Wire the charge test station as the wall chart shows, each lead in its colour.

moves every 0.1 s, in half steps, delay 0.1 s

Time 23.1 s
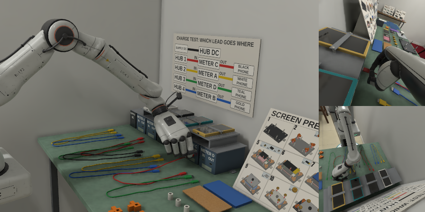C514 R531628547528595512542500409000t524558655i526574658m510563590r486559580l469559573e421513518

R508498508
R508496508
R511496509r499501499
R511496511
hold
hold
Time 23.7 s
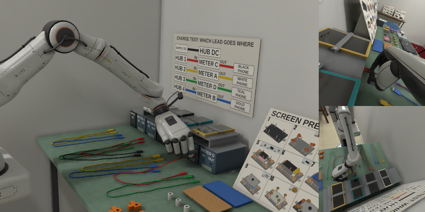C514 R531628547528595512541500409000t524558655i526574658m510563590r485561579l469559572e422514518

R505496505t503516491i504483489r500501500
R499498498t502508494i502491493m499500503r500499502l501498503
R499498498t501496499i500504497m499499507r500497509l501497508
Rt500490501i499511499m499498513r501495510l502496509
R498496501t500489501i498511500m500499511r500498510l501498509
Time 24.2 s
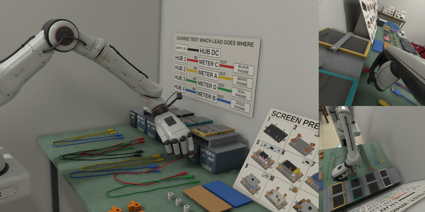C514 R531628547528595513542500409000t524557654i526577656m509562594r486558585l469557577e422513518

R493498498502498499500t500491501i499508501m500500507r500500506
R493498498i500502500m500500503r500500503
Rt500500499m500500502r500500502
hold
hold
R492480477500502500500t500498500i499502500
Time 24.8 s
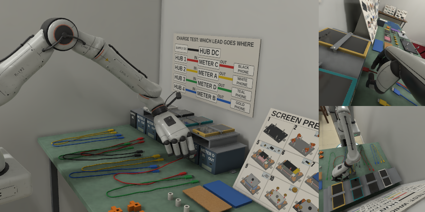C514 R531627547528595514543500410005t524547654i526586657m509561605r486557594l470555584e421512517

R483464455500504500500
R476464436501506502500
R472480429499510502500
R472492423498512501500
R472500423498512501500
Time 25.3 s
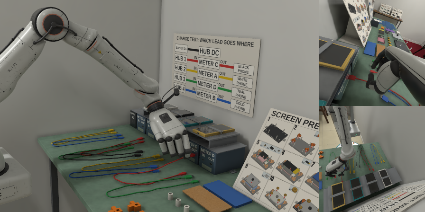C514 R525621530529595511536500407008t524546654i525588657m509562605r486557594l470555584e415503509

R475510432501510502500
R477522442501508502500
R483528453
R486526466498504501500
R491514482
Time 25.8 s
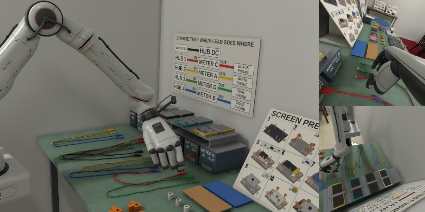C514 R520626516529595510531501405008t524545654i525588657m509562605r486557594l470555584e414501504

R496504493
hold
hold
R519506509500504500500t500503500i500497500
R540514516499510498500i500498499r500500499
R542518517499510498500t501508498i501493497m500500497r500501497l500501498
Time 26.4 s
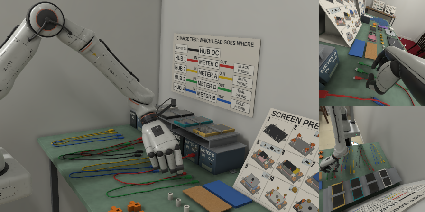C514 R522629516529595509528500404006t524547654i525587657m509561605r486557594l470555584e419505506

R532516512500508500500t500501500i500498500m500500501r499500500l500500501
R518516505t501504498i501495498m500500498r500500498l500500499
R504516501t500498501i500501501m500501502r500500502l500500501
R499508496499502498500t500498501i500501501
R502500491499504498500
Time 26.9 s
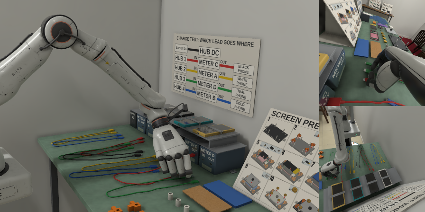C514 R528634518529595507523500403000t525551653i526582655m509561603r486557592l469556584e424510509

R500502494
R499504496
hold
hold
hold
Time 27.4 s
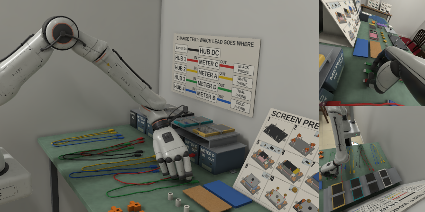C514 R529635517530595506521500402003t524549654i526585657m509562605r486557594l469556584e424511509

hold
hold
R498500501
hold
R498498501
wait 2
Rt500503500i500497500
Rt500505500i500495500
Rt500505500
